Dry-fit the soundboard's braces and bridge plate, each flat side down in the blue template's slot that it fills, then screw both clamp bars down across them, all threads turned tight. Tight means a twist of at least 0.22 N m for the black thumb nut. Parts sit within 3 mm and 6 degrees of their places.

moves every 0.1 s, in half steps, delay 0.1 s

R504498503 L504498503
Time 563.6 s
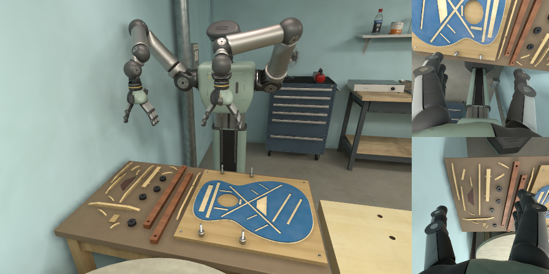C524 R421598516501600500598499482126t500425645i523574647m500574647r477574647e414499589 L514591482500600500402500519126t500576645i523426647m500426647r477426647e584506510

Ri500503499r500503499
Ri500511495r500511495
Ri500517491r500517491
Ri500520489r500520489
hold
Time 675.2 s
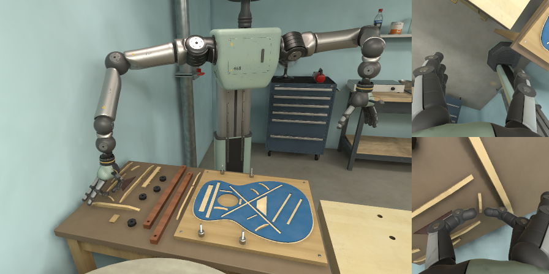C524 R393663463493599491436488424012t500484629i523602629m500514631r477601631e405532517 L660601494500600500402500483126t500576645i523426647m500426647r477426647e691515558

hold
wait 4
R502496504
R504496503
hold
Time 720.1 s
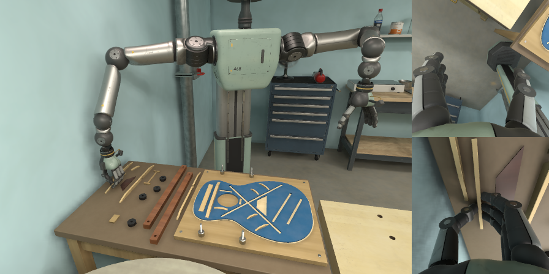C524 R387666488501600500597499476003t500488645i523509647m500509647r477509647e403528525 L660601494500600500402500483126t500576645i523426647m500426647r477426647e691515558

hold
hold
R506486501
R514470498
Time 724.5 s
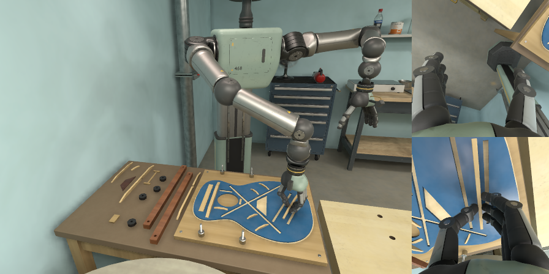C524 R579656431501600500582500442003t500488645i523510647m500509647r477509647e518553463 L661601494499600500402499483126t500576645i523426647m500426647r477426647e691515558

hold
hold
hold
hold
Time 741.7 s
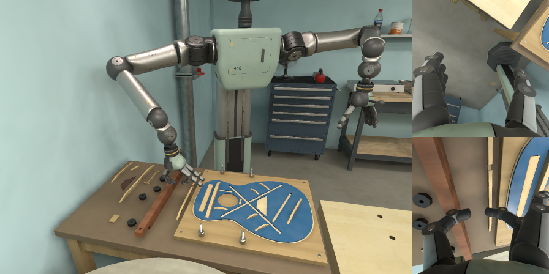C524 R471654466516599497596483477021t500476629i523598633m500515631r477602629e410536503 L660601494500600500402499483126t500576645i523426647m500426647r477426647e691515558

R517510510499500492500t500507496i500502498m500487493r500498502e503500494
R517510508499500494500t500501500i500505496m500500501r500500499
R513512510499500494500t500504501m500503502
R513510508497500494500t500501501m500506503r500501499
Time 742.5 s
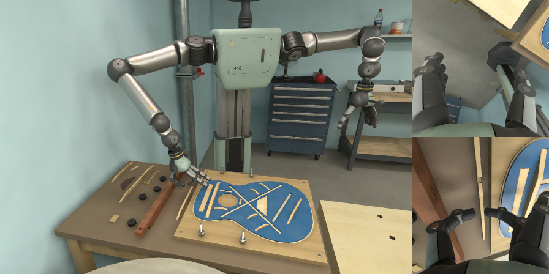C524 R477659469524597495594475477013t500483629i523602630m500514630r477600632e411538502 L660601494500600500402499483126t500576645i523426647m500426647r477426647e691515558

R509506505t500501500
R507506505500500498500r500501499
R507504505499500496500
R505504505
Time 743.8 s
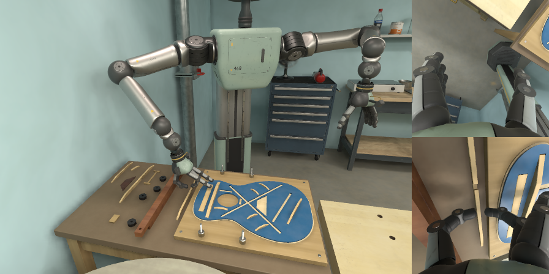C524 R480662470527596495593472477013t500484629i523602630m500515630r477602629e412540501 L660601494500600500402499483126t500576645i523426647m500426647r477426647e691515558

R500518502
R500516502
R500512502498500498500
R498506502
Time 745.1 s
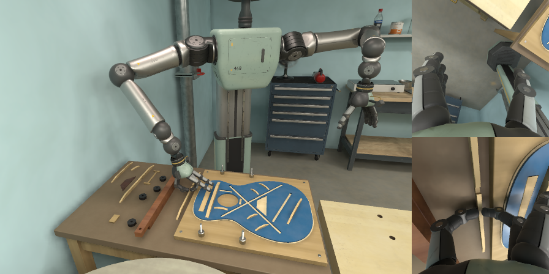C524 R480667470528596494593471478003t500489629i523602630m500509631r477602629e413542500 L661601494500600500402499483126t500576645i523426647m500426647r477426647e691515558

Rt500501498i500499500m500496497r500498502
Rt500501497i500496503m500494496r500494505
Rt500502498i500494505
Rt500503498i500495504r500494505
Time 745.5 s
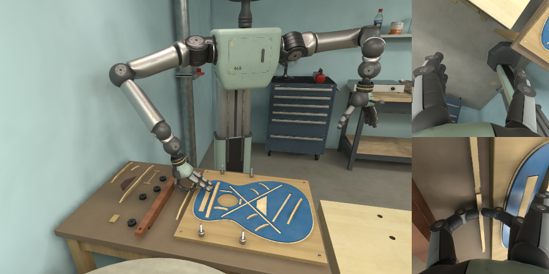C524 R480667470528596494593471478003t500488629i523595635m500509630r477598633e413542500 L661601494499600500402499483126t500576645i523426647m500426647r477426647e691515558

Ri500497502m500495498r500494505
Rr500494505
R500498502r500494504
R504488501i500501499r500497502
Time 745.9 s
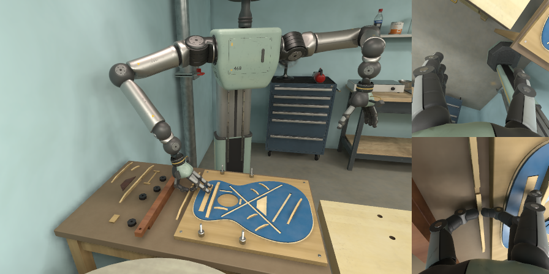C524 R480667470528596494593471478002t500488629i523589640m500509630r477592638e413542500 L661601494500600500402499483126t500576645i523426647m500426647r477426647e691515558

R508476499500498500500
R518466496500488502500r500498501
R527462493500478502500
R533464490500466502500
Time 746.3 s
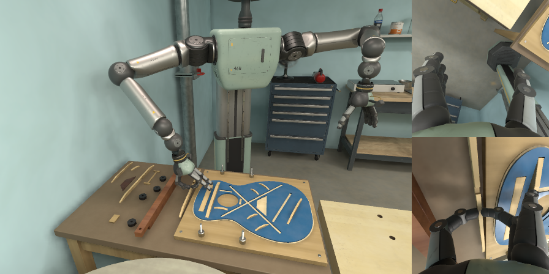C524 R482661469527596495595472483002t500488629i523587641m500508631r477589639e413541500 L660601494500600500402500483126t500576645i523426647m500426647r477426647e691515558

R537470487500458504500r500497502
R541476487501456504500e534500447
R543482487500456504500
R543488487499454504500
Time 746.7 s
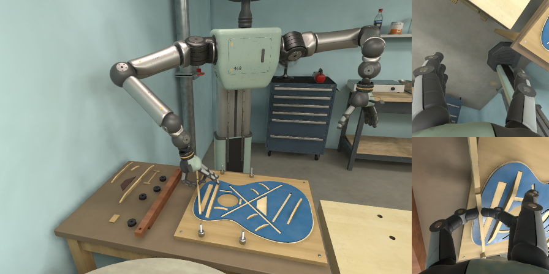C524 R491656467526597503596474512002t500488629i523587642m500508631r477587641e417541493 L661601494500600500402500483126t500576645i523426647m500426647r477426647e691515558

R545492486499454504500
R545496486499456504500
R547498486499456504500
R547498486499456504500
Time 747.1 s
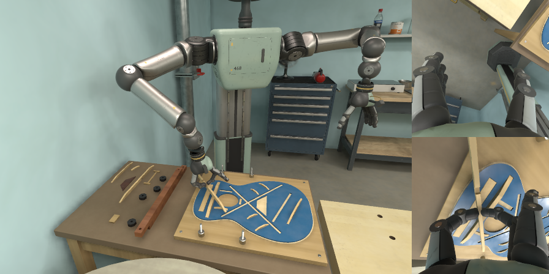C524 R500655464520597510587477544002t500488629i523587642m500508631r477586642e426542481 L661601494500600500402500483126t500576645i523426647m500426647r477426647e691515558

R545498486499456504500
R545498486498456502500e564498450
R545498488496456502500
R543498489496456502500
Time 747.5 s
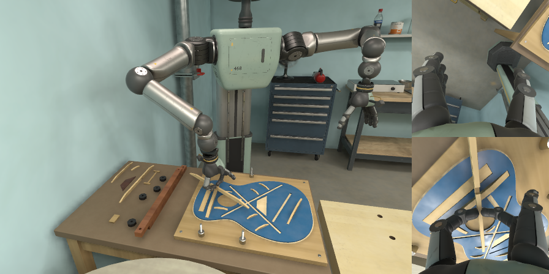C524 R511655460513598514565481573002t500488629i523587642m500508631r477586642e442543468 L661601494500600500402499483126t500576645i523426647m500426647r477426647e691515558

R545500488496454502500
R545500486496456502500
R545498486496456502500
R543498487496456502500
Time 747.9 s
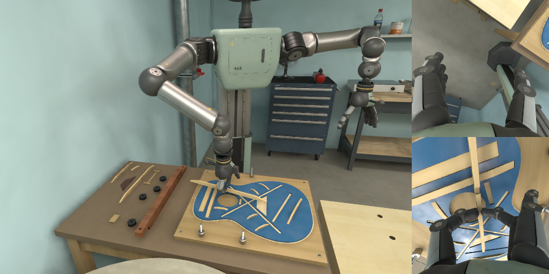C524 R520655457507599515541483590002t500488629i523587642m500508631r477586642e453543462 L661601494499600500402499483126t500576645i523426647m500426647r477426647e691515558

R545500488496456501500
R543498489496456501500
R543498489494456501500e568488479
R545498486494454501500
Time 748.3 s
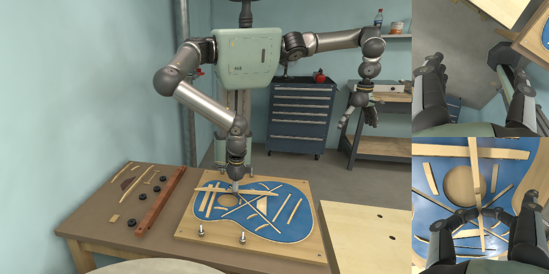C524 R529655455501599514509486599002t500488629i523587642m500508631r477586642e466542457 L661601494499600500402499483126t500576645i523426647m500426647r477426647e691515558

R543500489496456500500
R543502489496456499500
R541504489496456499500
R539504489496458499500
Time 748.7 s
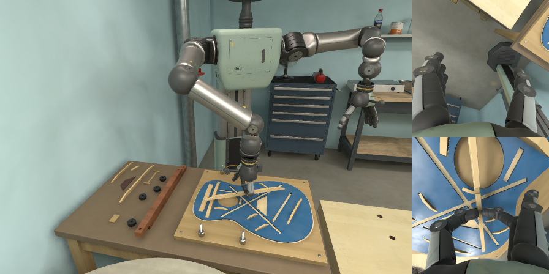C524 R539656452498599510475490596002t500488629i523587642m500508631r477586642e480540454 L661601494499600500402499483126t500576645i523426647m500426647r477426647e691515558

R535506490496462499500
R529506492498468498500
R523506493498474498500
R518506496498480498500
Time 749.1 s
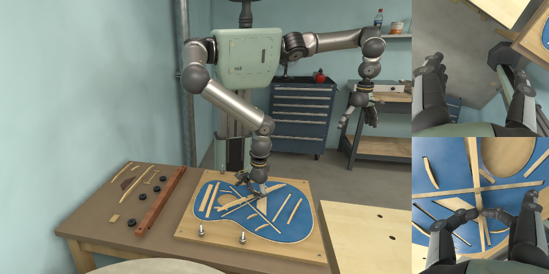C524 R547657449496600507450492586002t500488629i523587642m500508631r477586642e490540454 L661601494499600500402499483126t500576645i523426647m500426647r477426647e691515558

R514504496498486498500
R508502499
hold
hold
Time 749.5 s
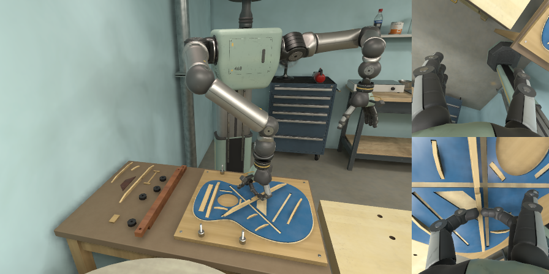C524 R550658448496600506443493582002t500488629i523587642m500508631r477586642e494540454 L661601494499600500402499483126t500576645i523426647m500426647r477426647e691515558

hold
hold
hold
R496498502
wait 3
R495498507
R491500511500500498500
R490500513499500496500
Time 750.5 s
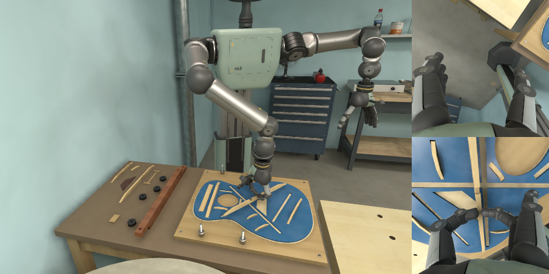C524 R549658449496600506444493582002t500488629i523587642m500508631r477586642e493540454 L661601494499600500402499483126t500576645i523426647m500426647r477426647e691515558

R488500516
R491502511
R495506509
hold
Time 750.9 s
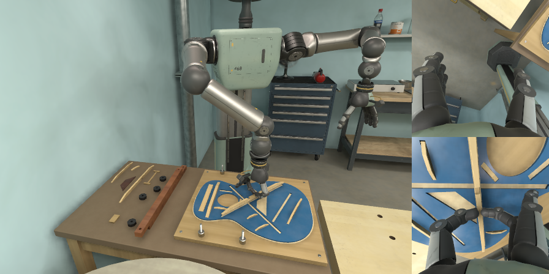C524 R548659451498600506443494582002t500488629i523587642m500508631r477586642e490540454 L661601494499600500402499483126t500576645i523426647m500426647r477426647e691515558

hold
hold
R496500502
hold
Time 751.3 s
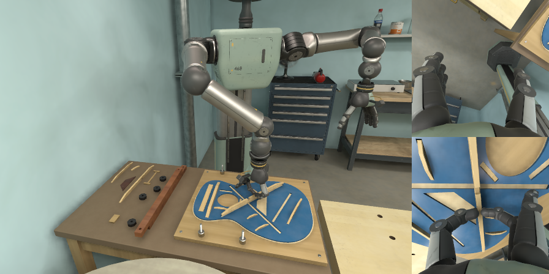C524 R548659452498600506443494582002t500488629i523587642m500508631r477586642e491541454 L661601494499600500402499483126t500576645i523426647m500426647r477426647e691515558

hold
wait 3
R499498504
hold
R496502502
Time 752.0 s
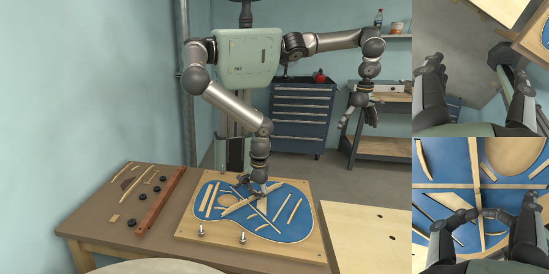C524 R547660452498600506443494582002t500488629i523587642m500508631r477586642e490541454 L661601494499600500402499483126t500576645i523426647m500426647r477426647e691515558

R496508502
R496508502
R498504502498498500500
R496500501
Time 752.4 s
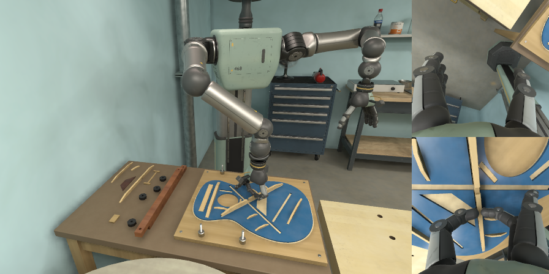C524 R547661452498600505443494582002t500488629i523587642m500508630r477586642e491542454 L661601494499600500402499483126t500576645i523426647m500426647r477426647e691515558

R496500501
R496502501
hold
R496502502
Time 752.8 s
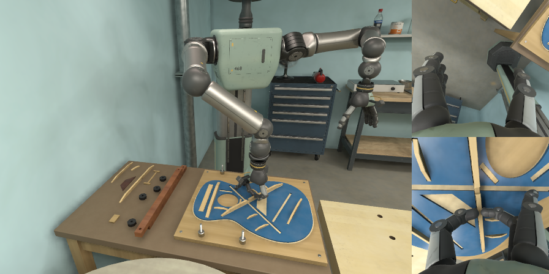C524 R547661452498600505443495582002t500488629i523587642m500508631r477586642e491542454 L661601494499600500402499483126t500576645i523426647m500426647r477426647e691515558

hold
hold
R498502502498500502500t500501499i500502498m500497498
Rt500500501i500501500m500499500
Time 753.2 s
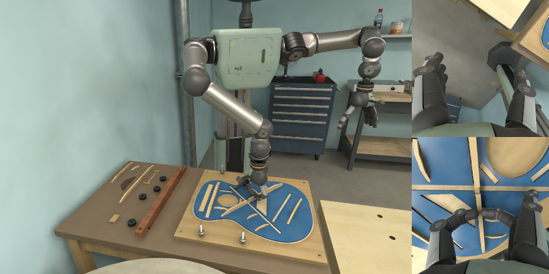C524 R547661452497600504443495582002t500488629i523586642m500508630r477586642e491542454 L661601494499600500402499483126t500576645i523426647m500426647r477426647e691515558

R496500502500500500500t500499500m500501500
Rt500499500
Rt500498500m500502500
Rt500497500i500504497m500504500r500504498
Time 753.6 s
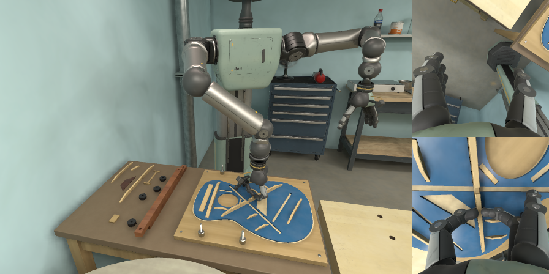C524 R547662452497600504443495582003t500487629i523587641m500509630r477586642e491542454 L661601494499600500402499483126t500576645i523426647m500426647r477426647e691515558

Rt500497500i500509493m500505500r500510493
Ri500511492r500512491
Ri500511491r500511492
Ri500508493r500508493
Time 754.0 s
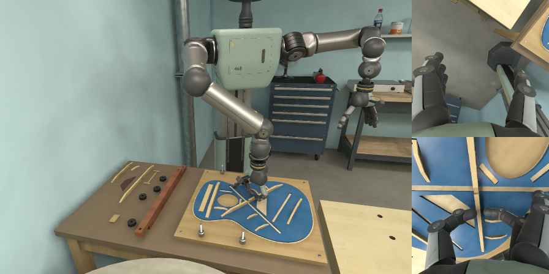C524 R547662452497600504443495582011t500485629i523595635m500513630r477595635e491542454 L661601494499600500402499483126t500576645i523426647m500426647r477426647e691515558

Ri500505495r500505495
Ri500504497r500503497
Ri500502499
hold
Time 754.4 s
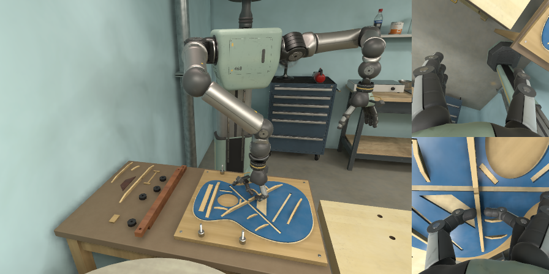C524 R547662452497600504443495582012t500484629i523603629m500514631r477601630e491542454 L661601494499600500402499483126t500576645i523426647m500426647r477426647e691515558

hold
R494484503r500501500
R484470504500504500500
R459466511500516500500
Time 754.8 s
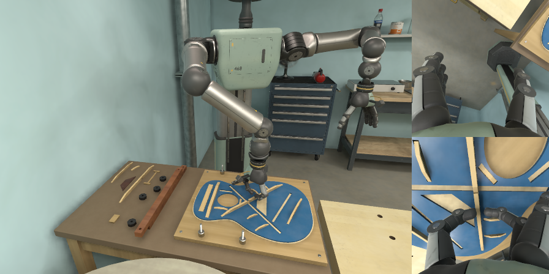C524 R546659452497600504443495582012t500484629i523602630m500514631r477603629e491542454 L661601494499600500402499483126t500576645i523426647m500426647r477426647e691515558

R434470520500530500500e434482500
R415480527500542500500i500500499e412488507
R405492530500548500500e403496514
R399500533502552500500i500501499e398498521
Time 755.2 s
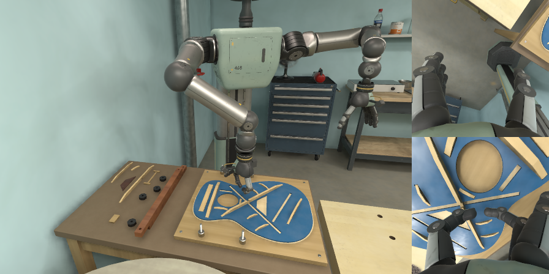C524 R532654456498600505465495594012t500484629i523601630m500514631r477603629e476538454 L661601494499600500402499483126t500576645i523426647m500426647r477426647e691514558

R399498531500552500500
R399498531500552500500
R401500533502552500500
R399500533502552500500
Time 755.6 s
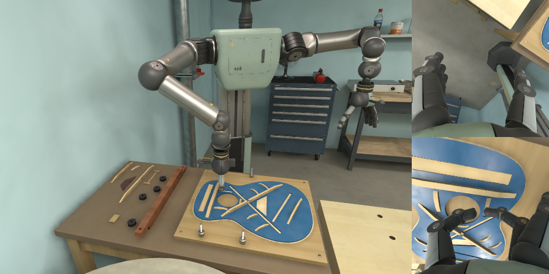C524 R508654463501600506509494599012t500484629i523603629m500514631r477603629e448537464 L661601494499600500402499483126t500576645i523426647m500426647r477426647e691515558

R399500533500552500500
R397500533500554500500
R401500533500552500500e414486573
R399500533502552500500e416490585
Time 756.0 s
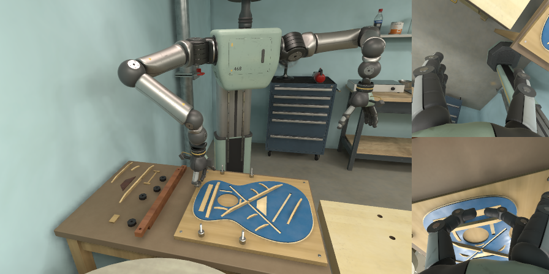C524 R486654470503600505547494588012t500484629i523603629m500514631r477603629e427536479 L660601494499600500402499483126t500576645i523426647m500426647r477426647e691515558

R401498533500552500500e418496599
R398500535500554500500e428492602
R399500533500554500500
R399500533500552500500
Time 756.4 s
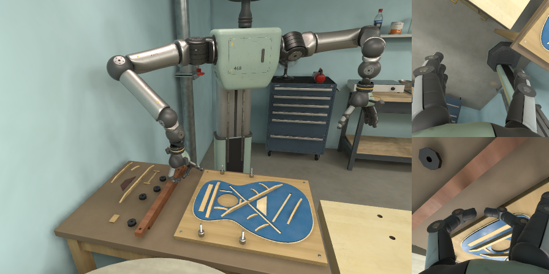C524 R468654475505600504574493567012t500484629i523603629m500514631r477603629e414535495 L660601494499600500402499483126t500576645i523426647m500426647r477426647e691515558

R401500533500552500500
R403500530500552500500
R403500532500552498500
R403502532500552498500
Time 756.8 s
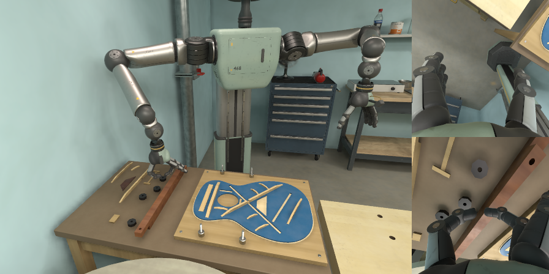C524 R446654482507600503594493533012t500484629i523603629m500514631r477603629e405530516 L660601494499600500402499483126t500576645i523426647m500426647r477426647e691515558

R403506532500552500500
R411514531500548500500
R421522528500544500500
R434524522500536500500
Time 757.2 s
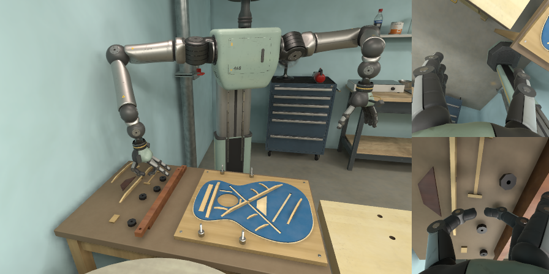C524 R425658489508600500599492492012t500484629i523603629m500514631r477603629e402526531 L660601494500600500402500483126t500576645i523426647m500426647r477426647e691515558

R446520517498530500500
R458516515500522500500
R469510512500514502500
R487504506
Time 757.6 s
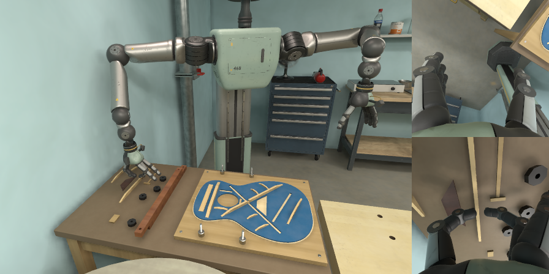C524 R415661491508600499597492476012t500484629i523603629m500514631r477603629e402525532 L660601494500600500402500483126t500576645i523426647m500426647r477426647e691515557

hold
R500500502
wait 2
R500504500
R498512500
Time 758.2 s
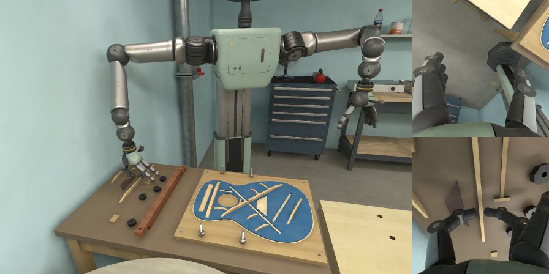C524 R414662491507600499596493475012t500484629i523603629m500514631r477603629e402526532 L660601494500600500402500483126t500576645i523426647m500426647r477426647e691515558

R500518500
R500518502
R500514502
R500510502
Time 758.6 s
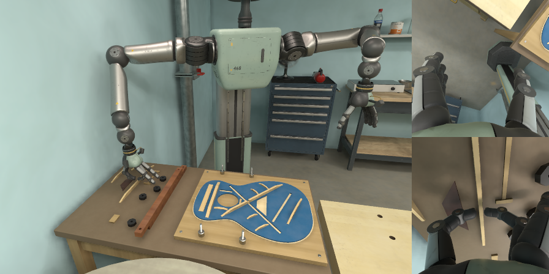C524 R414666491507600499596493475012t500484629i523603629m500514631r477603629e402527528 L660601494500600500402500483126t500576645i523426647m500426647r477426647e691515558

R502506502
hold
hold
hold
hold
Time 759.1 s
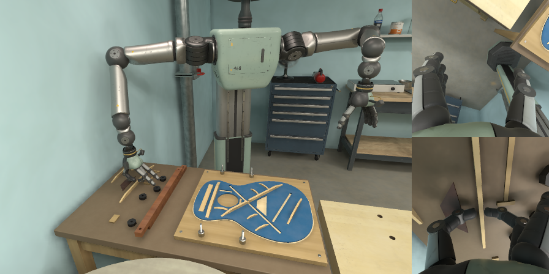C524 R414667491507600499596493475012t500484629i523603629m500514631r477603629e402528527 L660601494500600500402500483126t500576645i523426647m500426647r477426647e691515558

R502498502
hold
R502498502
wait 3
Rt500503500m500497500
Rt500505500m500495500
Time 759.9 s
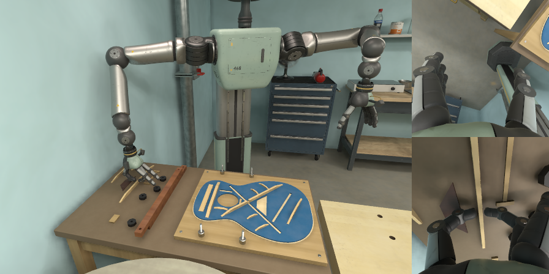C524 R415667491507600499596493475011t500485629i523603629m500514631r477603629e402528527 L660601494500600500402500483126t500576645i523426647m500426647r477426647e691515558

hold
Rt500504500m500495500
Rt500504500m500495500
Rm500495500
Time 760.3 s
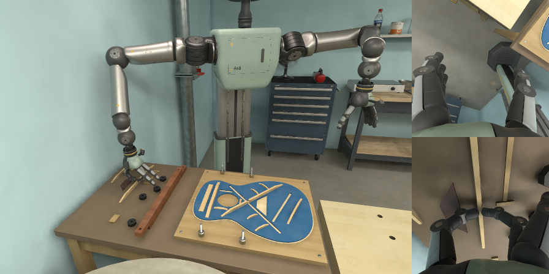C524 R415667491507600499596493475002t500489629i523603629m500509631r477603629e402528527 L660601494500600500402500483126t500576645i523426647m500426647r477426647e691515558

R500500502t500500499i500499501m500497498r500499501
Rt500502498i500495504m500495496r500496503
Ri500494505r500494505
Rt500504498i500494505m500494497r500494505
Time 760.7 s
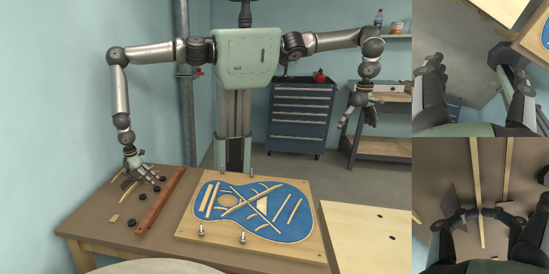C524 R415667491507600499596493475002t500489629i523601631m500508631r477600631e402528527 L660601494500600500402499483126t500576645i523426647m500426647r477426647e691515558

Ri500494505r500494505
Ri500494505r500494505
Ri500493505r500493505
R504492501
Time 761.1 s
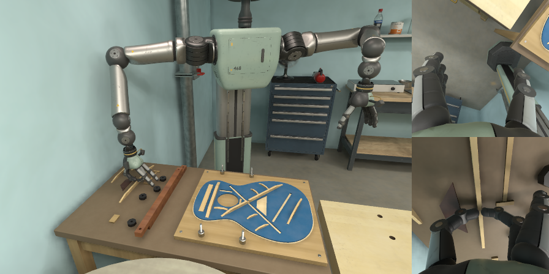C524 R415667491507600499596493475002t500489629i523594636m500509631r477594636e402528527 L660601494500600500402500483126t500576645i523426647m500426647r477426647e691515558

R508478499i500498502r500498501
R521462491500498500500i500497502r500498501
R540448485500494500500i500497502r500497502
R561446474500488500500i500498501r500496502
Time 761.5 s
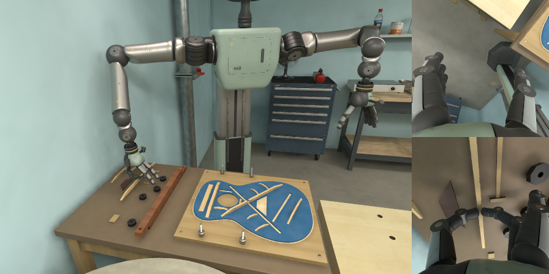C524 R418662490507600499597493476002t500489629i523589640m500508631r477589639e402526530 L660601494500600500402500483126t500576645i523426647m500426647r477426647e691515558

R578458466500486500500
R590476460500484500500i500499500r500498501
R596490460500484500500i500498501r500497502
R596496460500484500500i500497502r500496502
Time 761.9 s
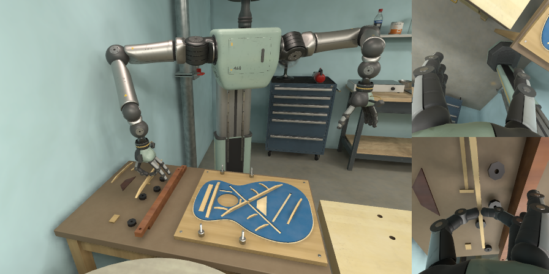C524 R435654482507600499599493487002t500489629i523587641m500508631r477586641e402526528 L660601494500600500402500483126t500576645i523426647m500426647r477426647e691514557

R596498460500482500500i500496502r500497501
R592498460500484500500
R596498460500484500500
R596498460500484500500
